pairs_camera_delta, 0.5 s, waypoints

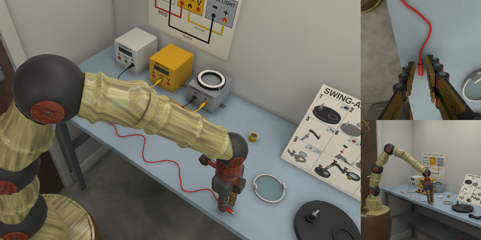R 140 259 880, 7 68 73, 62 -60 51, 22. Base. Camera 843, 9 -67 -74

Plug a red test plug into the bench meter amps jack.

position x=+3 y=+9 z=+10 rotation rx=-1.5 ry=-4.3 rz=+3.7 grip=-22 | base forward=+0 left=+0 turn_left=+0.0
